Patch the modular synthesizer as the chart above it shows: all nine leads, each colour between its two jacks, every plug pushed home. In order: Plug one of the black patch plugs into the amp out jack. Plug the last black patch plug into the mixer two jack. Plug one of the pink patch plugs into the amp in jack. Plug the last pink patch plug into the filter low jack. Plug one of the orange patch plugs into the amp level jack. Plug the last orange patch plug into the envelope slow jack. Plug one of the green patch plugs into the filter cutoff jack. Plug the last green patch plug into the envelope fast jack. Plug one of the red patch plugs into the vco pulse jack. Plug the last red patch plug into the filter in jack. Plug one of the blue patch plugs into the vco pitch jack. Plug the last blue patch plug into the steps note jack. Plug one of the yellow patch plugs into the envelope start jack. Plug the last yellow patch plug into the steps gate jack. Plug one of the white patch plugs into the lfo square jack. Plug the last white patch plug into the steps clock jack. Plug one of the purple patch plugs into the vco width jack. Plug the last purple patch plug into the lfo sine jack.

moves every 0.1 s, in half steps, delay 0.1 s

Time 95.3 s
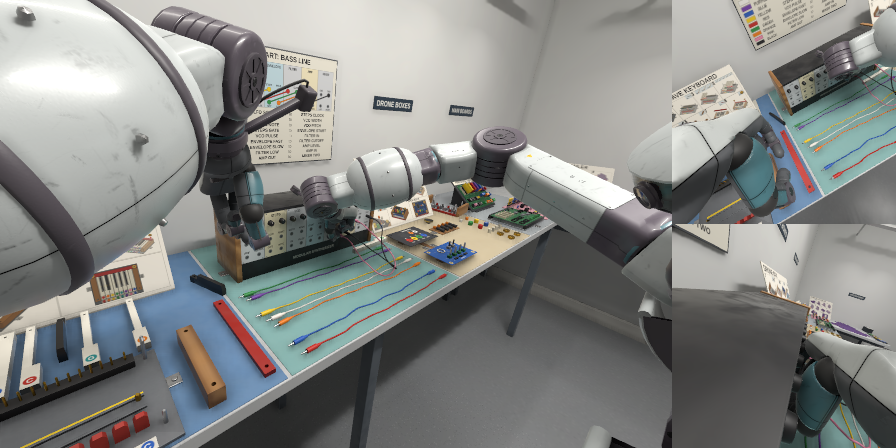C521 R510595473498593536572476565000t519546633i527568637m509556579e600521438 L473550354526596494559480422010t524464633i526420636m508446593e453533231

R500500502
R500500500t500499500i500501500
R500496500t500499500i500501500 L502502504
R502480494t500495500i500505500 L517508521502504500500
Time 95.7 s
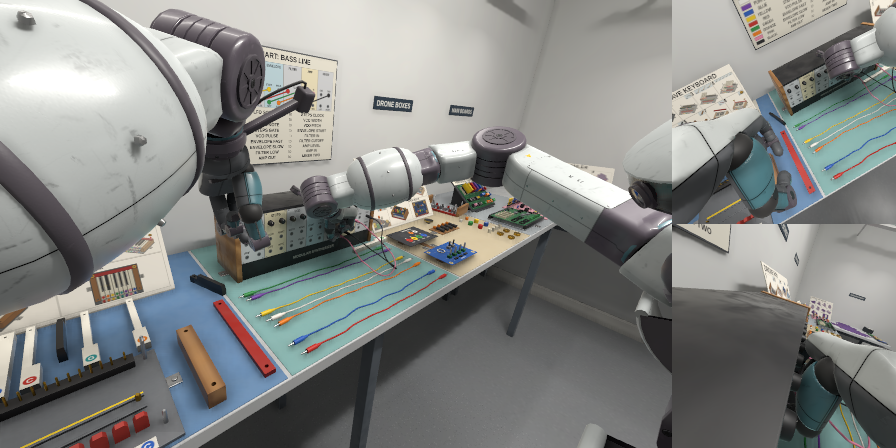C521 R510595473498593536572476565000t519545633i527569637m509556579e600520438 L473550354526596494559479422015t524467633i526416636m508446593e453533231

R505458484t502492500i499510499m500499506e504472494 L537514544504508500500
R522438461496500500500t504493500i499512498m500498509e526456496 L561524572504514500500
R542430439494500502500t504497500i499507498m500498509e548452503 L578530591506518498500
R568432428492496506500t503500500i500500499m499500507e575454511 L586536603508518498500
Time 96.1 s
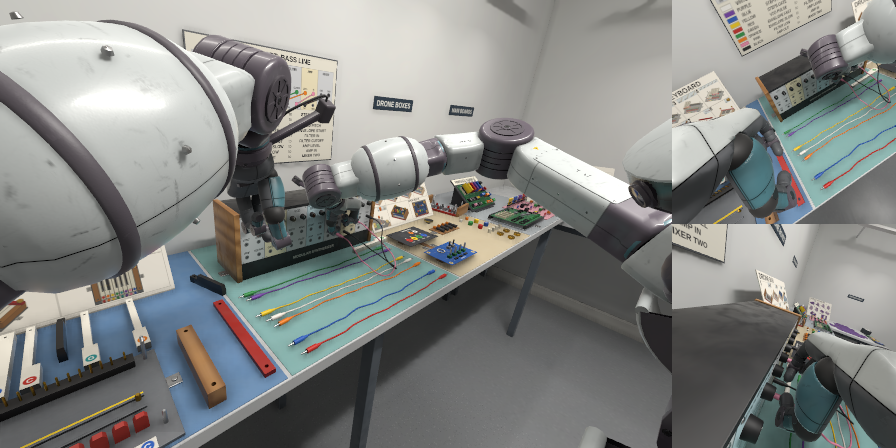C521 R513586467498594535572477566009t522537633i526581635m509554586e603515437 L482554365526596494553481417015t524467633i526416636m508446593e451532238

R586436431490490507500i500497500m499501505e605456518 L589534605508518498500
R603442450486476507500e638464522 L591534605508520498500
R611450475484460507500m500500502e674478523 L591534607508520498500
R608458503484452507500e694496520 L589534609510520497500
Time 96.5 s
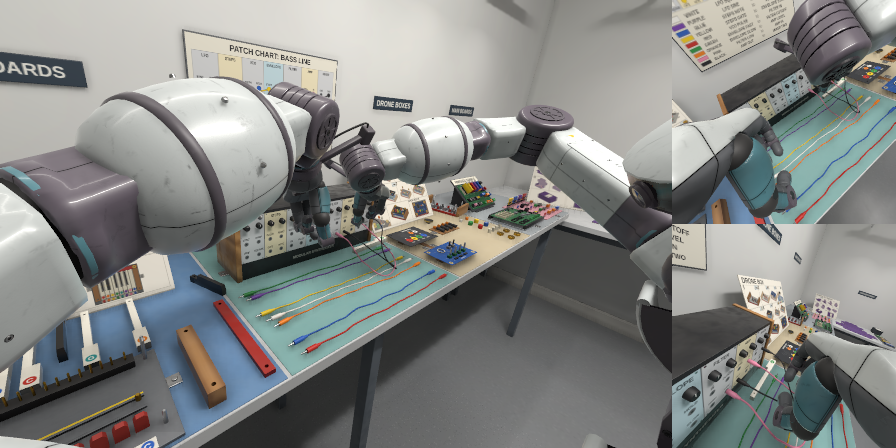C521 R530573455489595528564485575008t524538633i526579635m508554592e623507440 L500561387527596495540484410015t524467633i526416636m508446593e449531260

R601468520484448505500e691514510 L591536607510520495500
R596472526484446501500 L589536607508520496500
R592474524484446501500 L587538605508520496500e519520619
R592474524486446501500e670580490 L587536607508518496500e525518617
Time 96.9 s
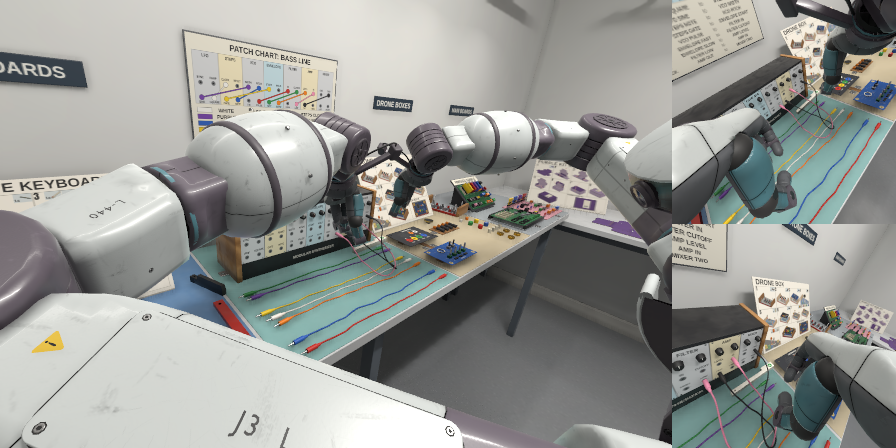C521 R550566457479597511532496595007t524538633i526579635m508554593e662508443 L519568409528596495526487404015t524467633i526416636m508446593e450533285

R592474526486446501500e653606487 L587536607508518496500e533520612
R594474528486446499500e635606480 L589534607508520496500e537526614
R592474528486446497500e616590471 L587536607508520494500e543530610
R590474527486446497500e600570466 L585538605510518493500e549532609
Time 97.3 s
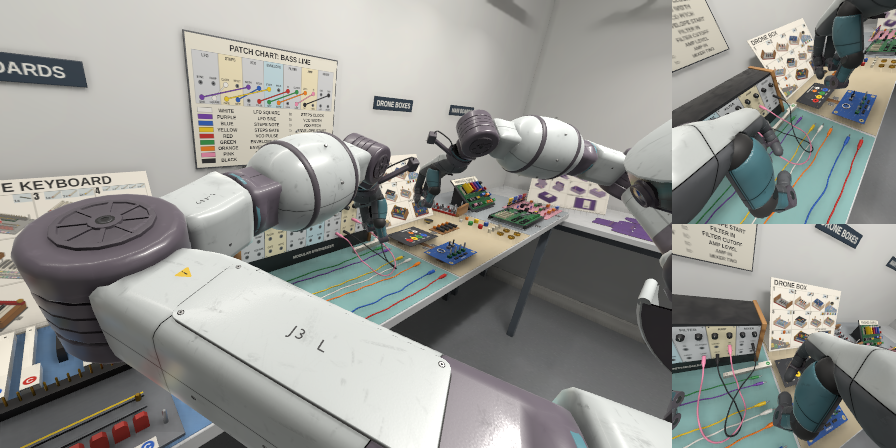C521 R567561461479598496498504600007t524538633i526579635m508554593e693526440 L535575428530595495514490401015t524467633i525416636m508446593e457537309

R590474527488448495500 L582542601508518496500e552534601
R590474527488448495500 L576552592506514496500e554540593
R588472525488446493500 L567560582506510496500e549544577
R584476523490446493500 L554572569506506498500e544548563
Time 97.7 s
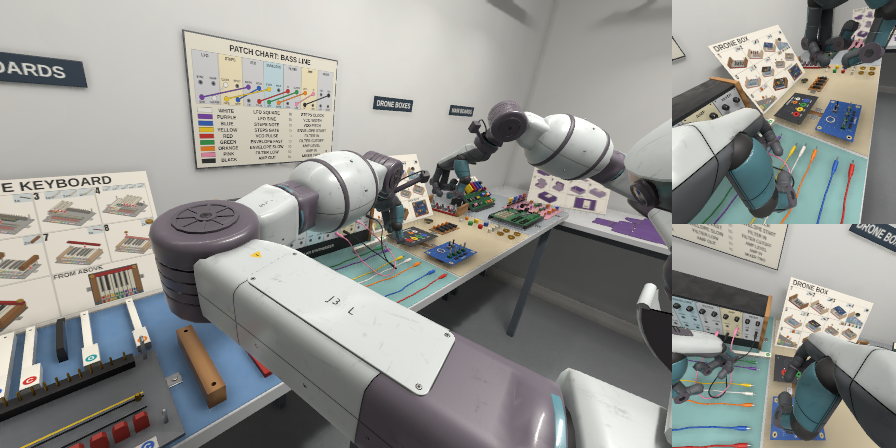C521 R588555466488597479457514589007t524538633i526579635m508554593e712537432 L554585450533594494500493400015t524467633i525416636m508446593e468544331

R577476521491450491500 L546574557504504498500e539544552
R563480518494460492500 L535568544
R545486511496472494500 L524556533502500500500
R524494507498484496500 L511532517
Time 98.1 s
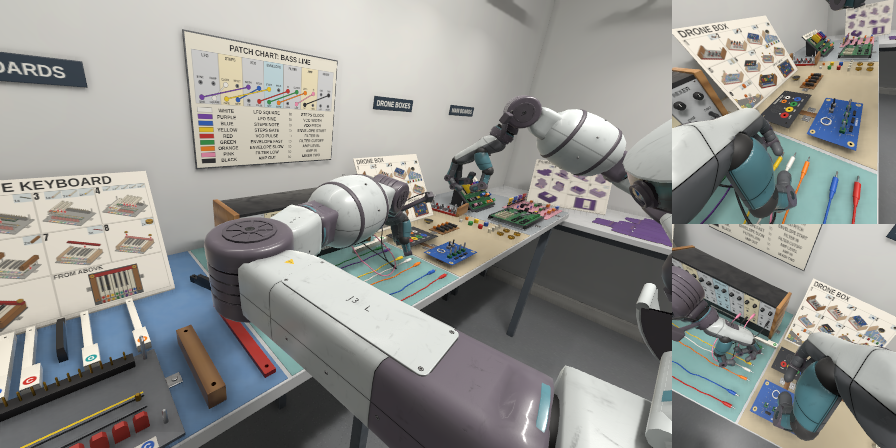C521 R603551470501596472432521570007t524538633i526579635m508554593e718539428 L563600461534594494497495400015t524467633i525416636m508446593e477553343

L502510506
hold
hold
L520508497502500500500
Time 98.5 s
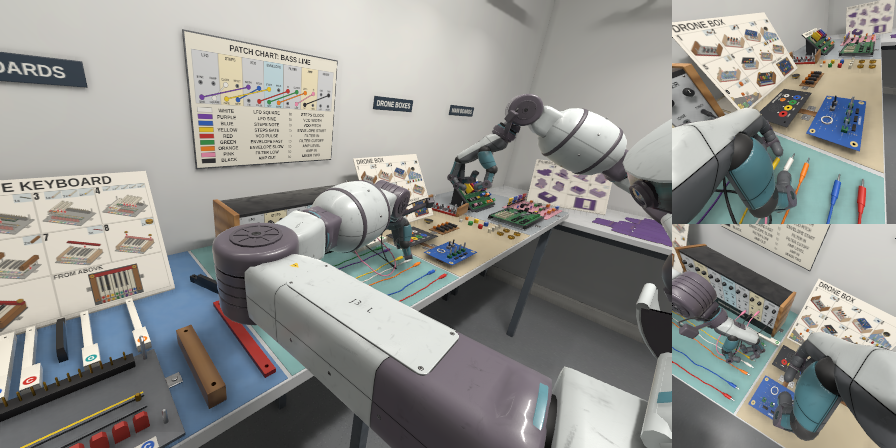C521 R605550471503596471429522567007t524538633i526579635m508554593e719540428 L564602463534594495497495400015t524467633i525416636m508446593e478555345

R500500500 L540518492502502500500
L544526491
L530530494e506508506
L514530497
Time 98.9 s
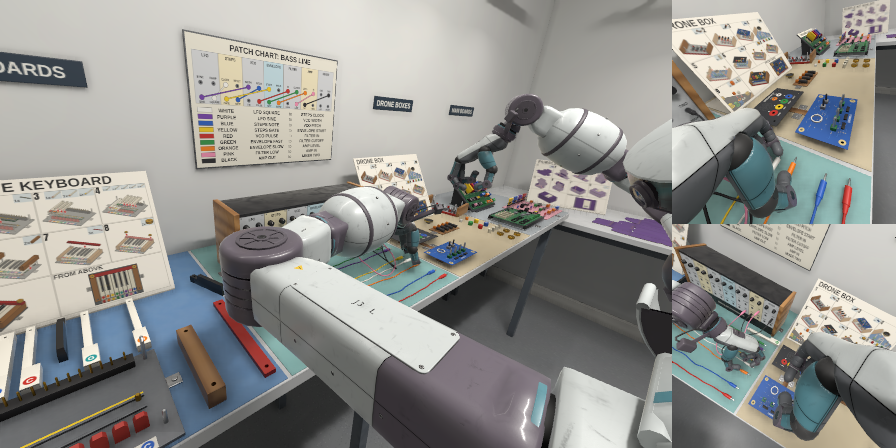C521 R605550471503596471429523567007t524538633i526579635m508554593e719540428 L571606462534594495496496400015t524467633i525416636m508446593e480557346

L504526498
L500516500
hold
L500504500500500500500
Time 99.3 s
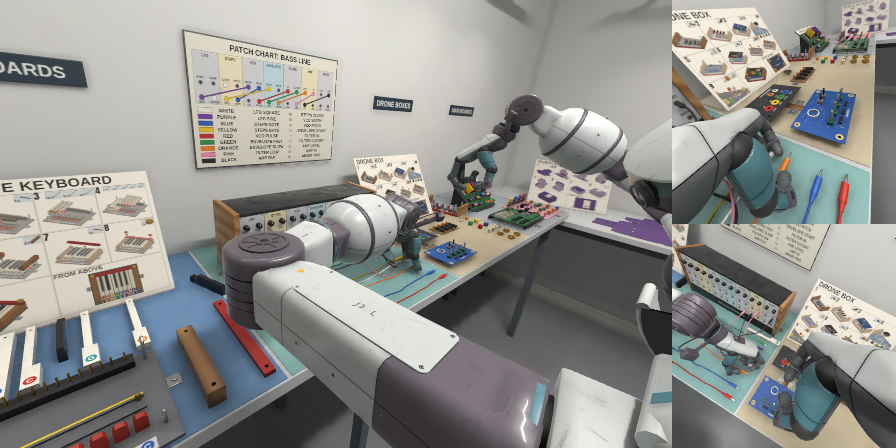C521 R605550470504596471429523567007t524538633i526579635m508554593e719540428 L572610461534594495496497400015t524467633i526417635m509446593e481559347

hold
L498502500
hold
Lt500498500i500501500
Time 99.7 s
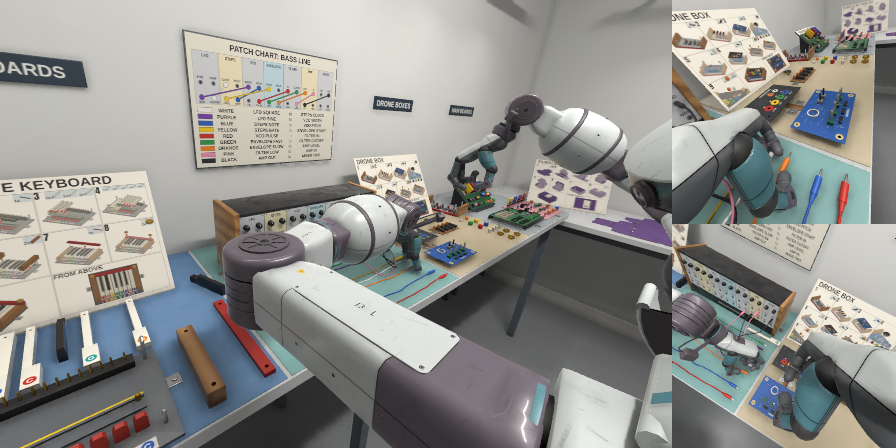C521 R605550470503596471429523567007t524538633i526579635m508554593e719540428 L572610461534594496496497400015t524467633i526417635m508446593e480559347

Lt500495500i500505500
hold
Li501505500
Li501505500
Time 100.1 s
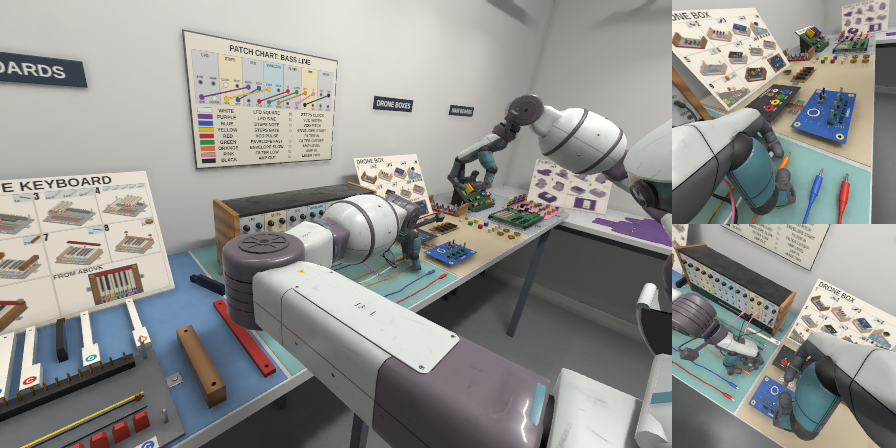C521 R605550471503596471429523567007t524538633i526579635m508554593e719540428 L572610461534594496496497400009t524463633i526421635m509446593e480559347

Lt500499500i501505500
Lt500503500i500505500
Li500505500
Li500505500
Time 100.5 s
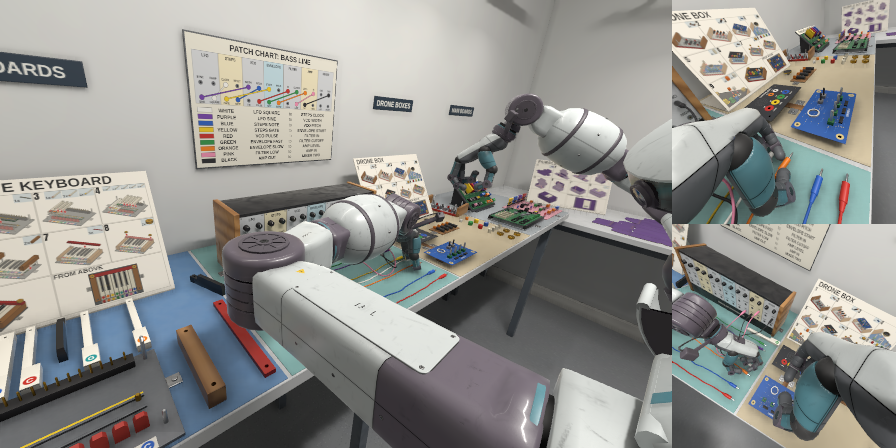C521 R605550471503596471429523567007t524538633i526579635m508554593e719540428 L572610461534594496496497400006t524463633i527427635m509446593e480559347

Li501505500
L500502500i501505500
L500502500t500498500i500501500
L500502500t500495499i500502499m500500498
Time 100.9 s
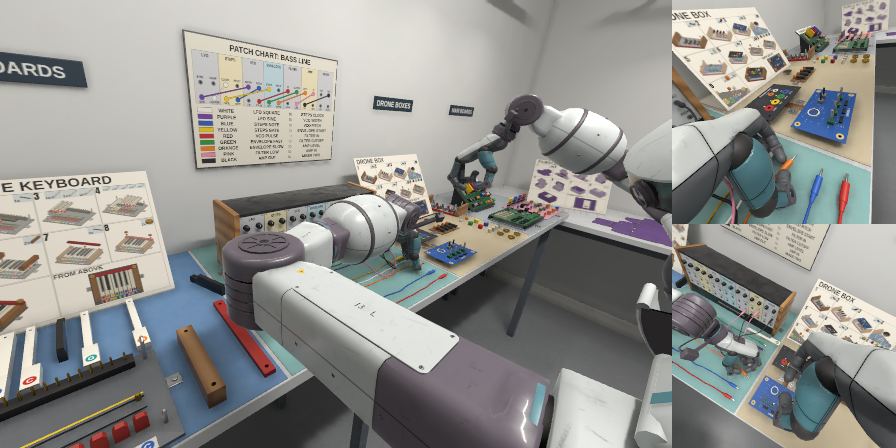C521 R605550471503596471429523567007t524538633i526579635m508554593e719540428 L572610461534594495496497400005t524465633i528433635m509446593e480559347

Lt500495499i500502498m500501496
L500504500t500495499
Lt500496499i501503499m500500496
Lm500500496
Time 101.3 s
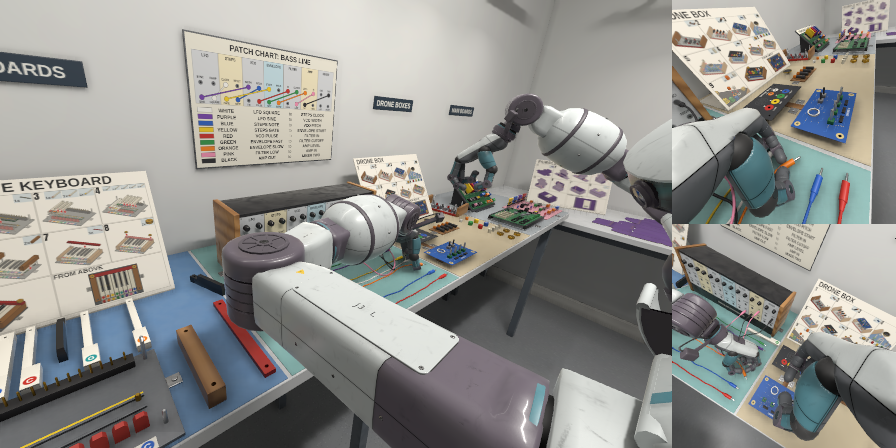C521 R605550470503596471429523567007t524538633i526579635m508554593e719540428 L572611461534594495496497400000t525460632i528434634m509447589e480559346

Lt500496499i500504499m500500496
Lt500495499i500504498m500500496
Li501505498m500500496
Lt500497500i500503499
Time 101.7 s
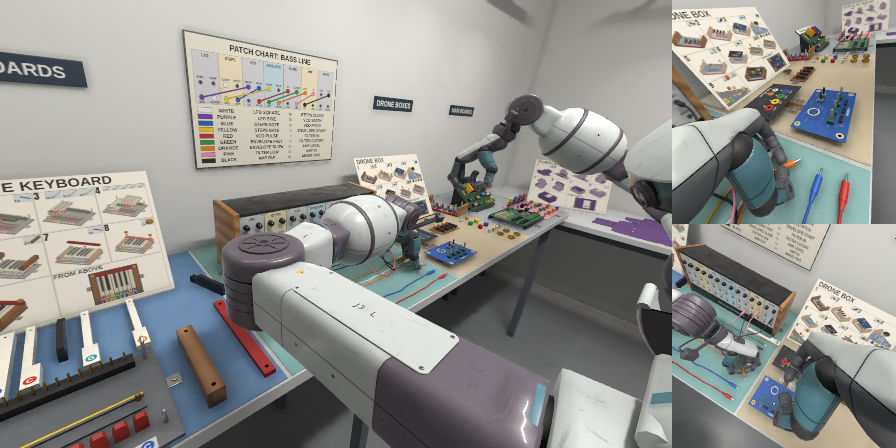C521 R605550470503596471429523567007t524538633i526579635m508554593e719540428 L572610461534594495496497400000t524459632i528435635m509446584e480559346

Lm500499498
Lt501497499m500499500
L500500502t500498500i500502499m500499502
L500488502m500500503
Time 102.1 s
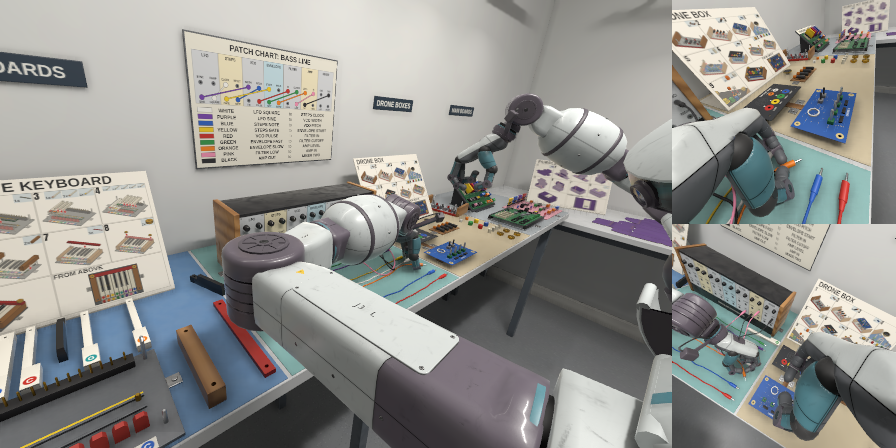C521 R605550470503596471429523567007t524538633i526579635m508554593e719540428 L572610461534594495496497400000t524459633i528435635m509446582e480559346

L502472500m500500504
L504452500500498500500t501495499i501504498
L510438501500492500500i501505498m500500499
L530436502496476500500t501494498i501506497m500500497e515444515
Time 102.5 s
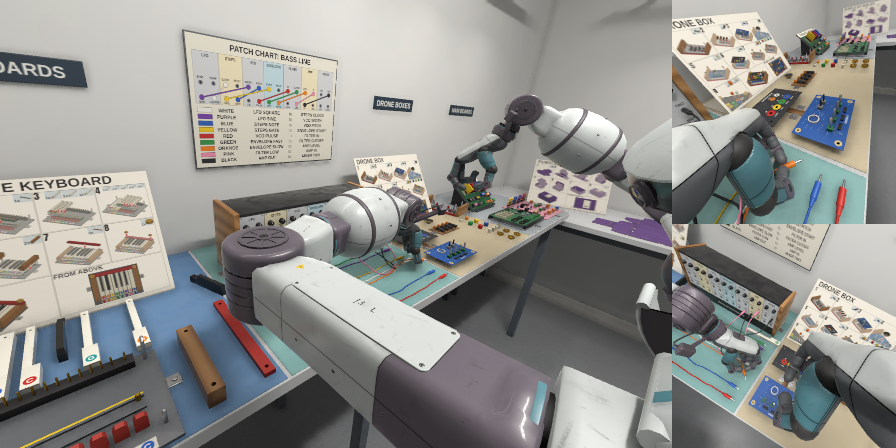C521 R605550471504596471429523567007t524538633i526579635m508554593e719540428 L572604461534594496497497400000t524459633i528435636m509446586e480557347

L548444499494460500500m500500496e528436526
L548450491492450500500t501493498i502507496m500500497e532438528
L533456480492446500500t501493497i502508495m500499497e527440520
L512454467492444498500
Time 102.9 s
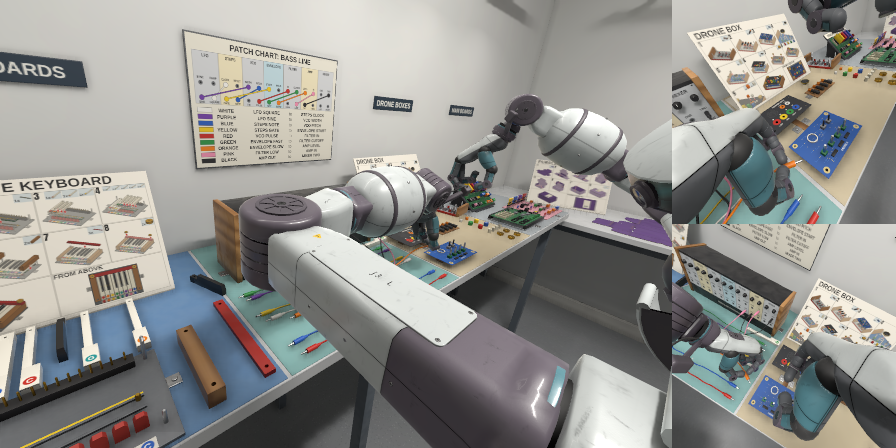C521 R606550471503596471429523567007t524538633i526579635m508554593e718540428 L580592460535594502526492404000t525458633i529435636m509445581e485546351

L493452454494444498500t501492497i501509495
L479454447494446496500t501491496i501509494e499448490
L469458448492446496500i501510494m500500501
L457462453492446496500t501490496
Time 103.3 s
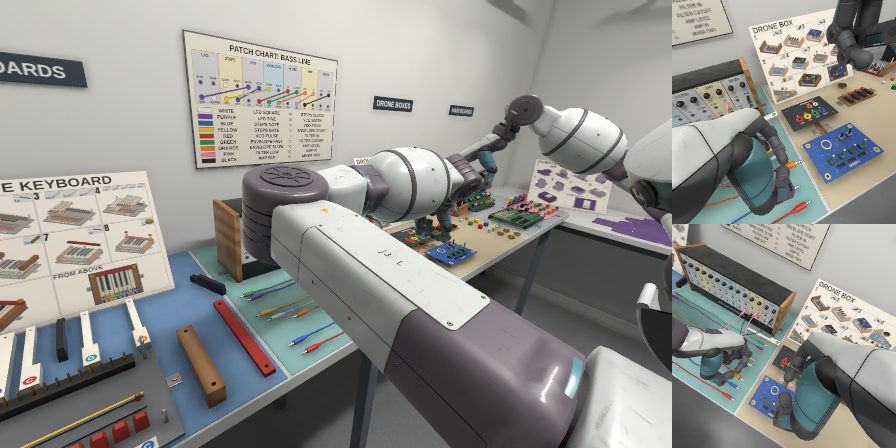C521 R605550470503596471429523567007t524538633i526579635m508554593e719540428 L579583452535593512561487422000t524458634i529436636m509445580e486535351

L449468459492446496500t501490495i500510493
L442474469492446494500e493470484
L434480476492446494500t502488494i500511492m500500499
L427484484494444494500
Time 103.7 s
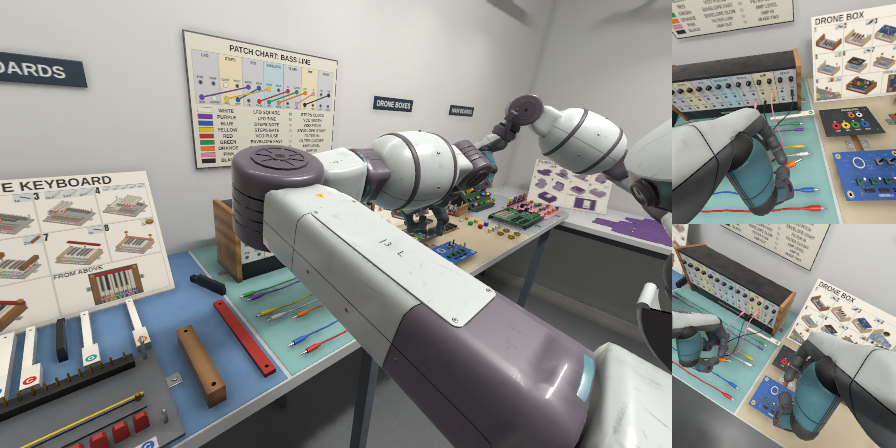C521 R605550471503596471429523567007t524538633i526579635m508554593e719539428 L568576444532592521585481451000t524459634i528435636m509445581e484528347

L425492491496444494500
Re500502500 L428498500496446494500e498494494
L430506508496446494500e502494500
L435514520496444494500
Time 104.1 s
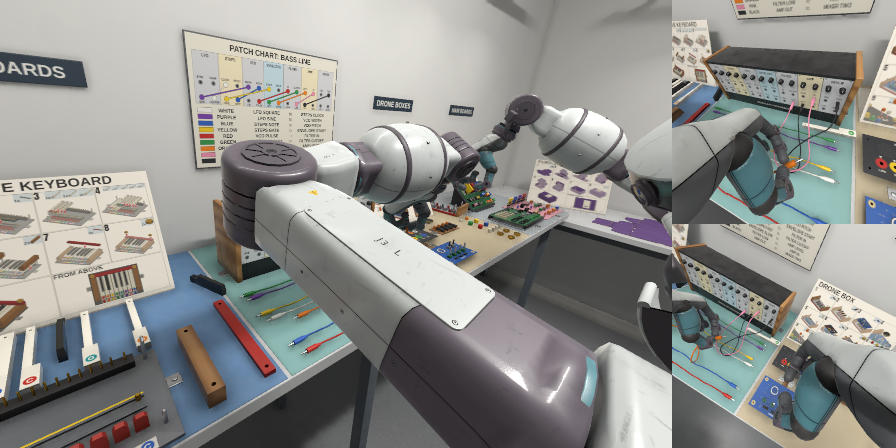C521 R605550471503596471429523567007t524538633i526579635m508554593e719539428 L555574443528591530596476483000t524458634i531436635m509445580e482526345

L440520532498444494500
L444530541500446494500
L447534547502446494500
L445534551502448494500e528524532
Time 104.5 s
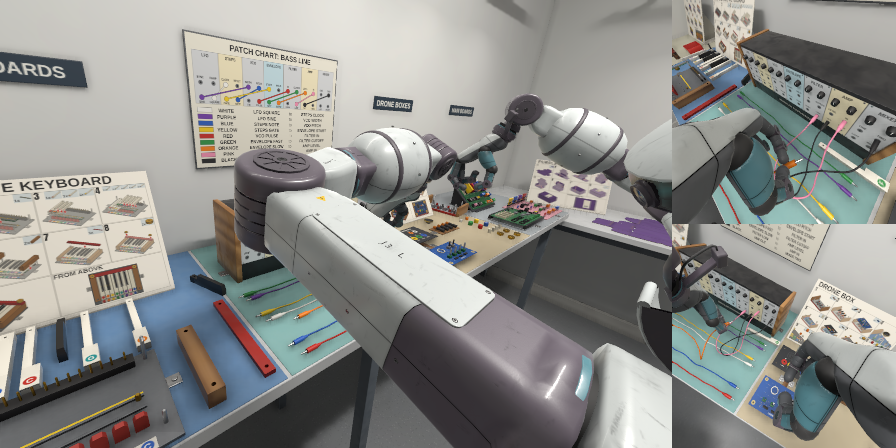C521 R605550471504596471429523567007t524538633i526579635m508554593e719539428 L540579450518590539592471526000t524458634i531436635m509445580e485529348

L445530555502452496500t503488494i499511493m500500499e530518530
L447524557502462498500e530516528
L453522555502470498500e532514530
L457514551504476498500
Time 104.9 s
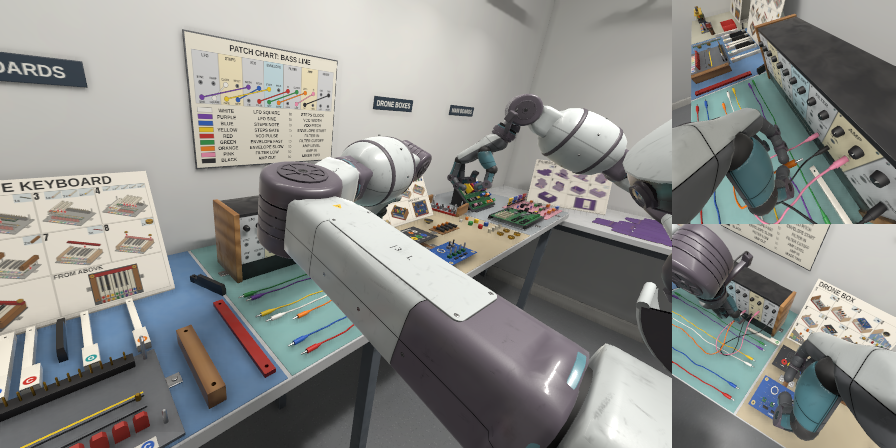C521 R605550471504596471429523567007t524538633i526579635m508554593e719539428 L529585462508589544578467553000t524458634i531436635m509445579e491534355

L465510542504482500500
L479506523502490500500
hold
L500498500t504490495i499510494
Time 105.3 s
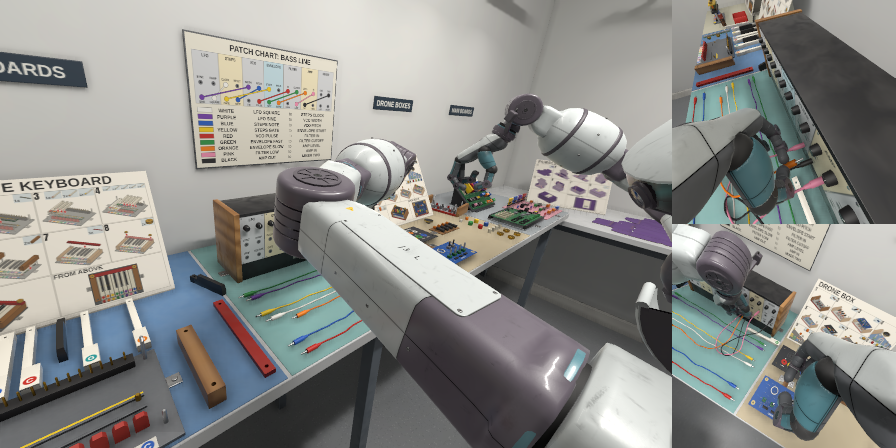C521 R605550471504596471429523567007t524538633i526579635m508554593e719539428 L523587469504589546572466561000t525458634i531436635m509445579e496536359

L500498500502500502500t503493497i498507496
Lt502494497i497506496
Li497505497
Li500505497
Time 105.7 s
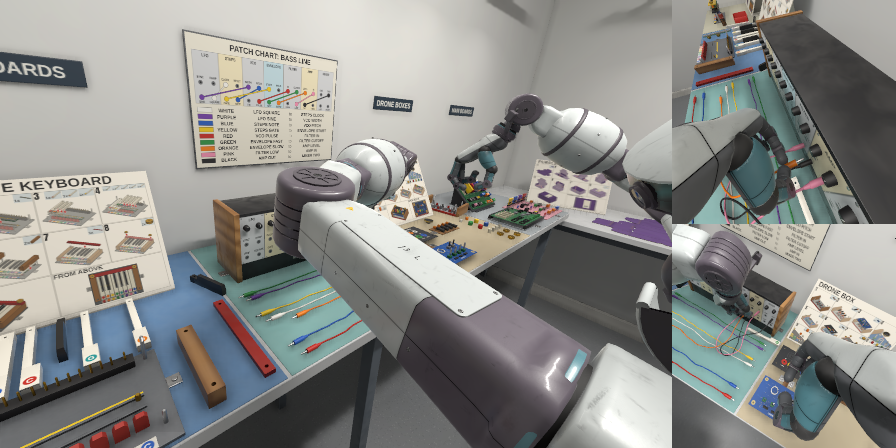C521 R605550471503596471429523567007t524538633i526579635m508554593e719539428 L522586469503588547572466561000t526459634i528436635m509445579e496536359

hold
hold
hold
hold
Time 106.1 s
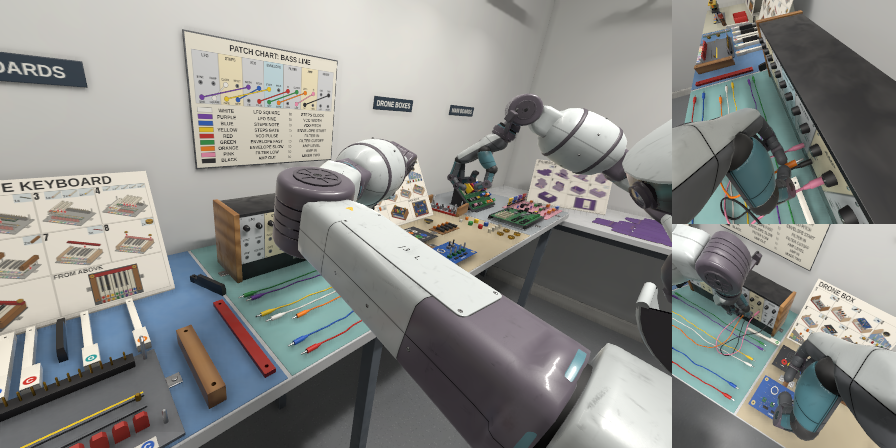C521 R605550471503596471429523567007t524538633i526579635m508554593e719539428 L522586469503588547572466561000t526459634i528436636m509445579e496536359

hold
hold
hold
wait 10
Lt499494497
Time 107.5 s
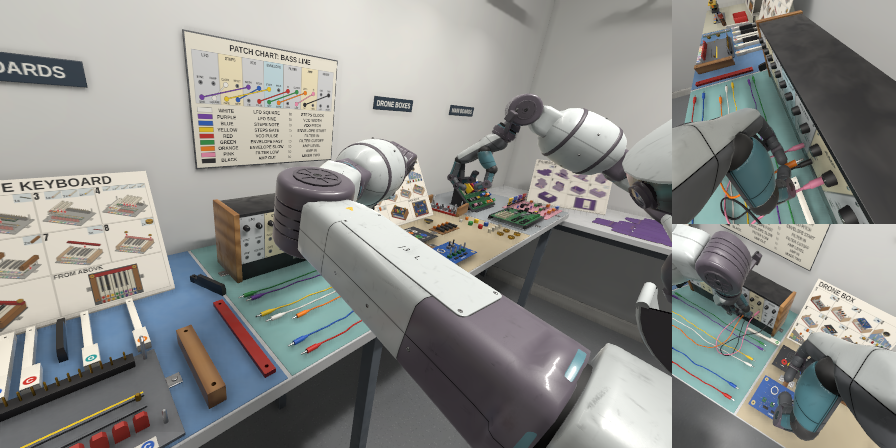C521 R605550471503596471429523567007t524538633i526579635m508554593e719539428 L522586469503588547572466561000t526459634i528436636m509445579e496536359

hold
hold
hold
hold
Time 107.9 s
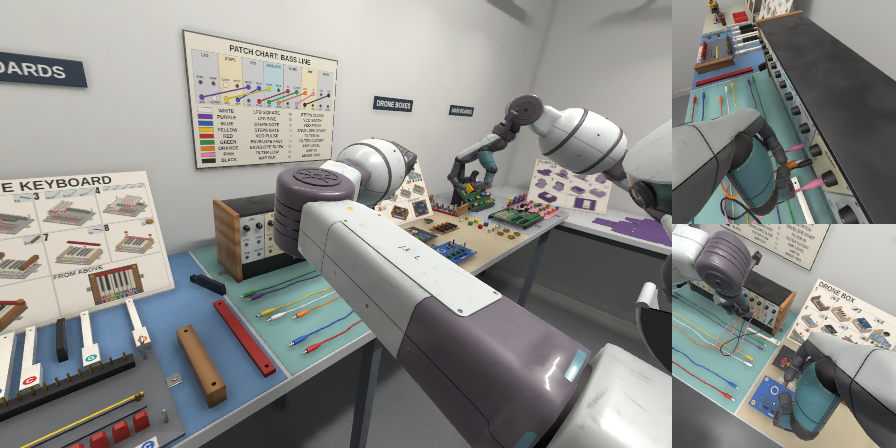C521 R605550471503596471429523567007t524538633i526579635m508554593e719539428 L522586469503588547572466561000t525459634i528435636m509445579e496536359

hold
hold
hold
L496500504496502496500
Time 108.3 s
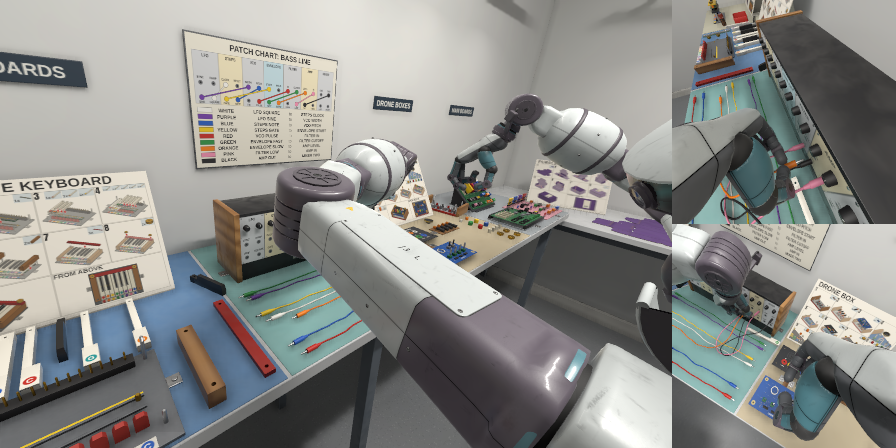C521 R605550471503596471429523567007t524538633i526579635m508554593e719539428 L522586469503588547572466561000t525459633i528435636m509445579e496536359

L493498510494506494500
L489498515494506494500
L491498515494506494500
L491498511
